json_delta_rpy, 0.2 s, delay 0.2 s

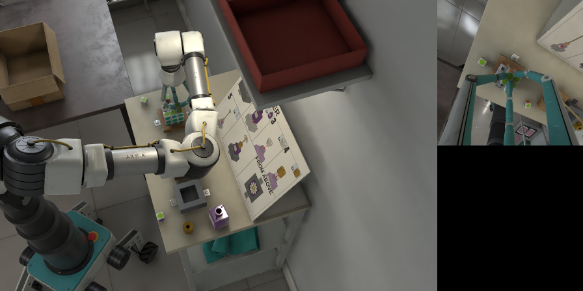R 539 -225 90, 0 0 -100, -69 -73 0, 13, tips 0 -11 198, 14 6 199, -12 5 200. Camera -162 -789 1389, 42 24 -87, 48 -88 -1

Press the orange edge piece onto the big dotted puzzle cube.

{"arm": {"position": {"x": -0.2, "y": -0.8, "z": 1.4}, "grip": 0.00, "thumb": {"thumb_x": 0.0, "thumb_y": -1.6, "thumb_z": 0.4}, "index": {"index_x": 1.9, "index_y": 0.3, "index_z": 0.4}, "middle": {"middle_x": -2.0, "middle_y": 1.1, "middle_z": 0.5}}}
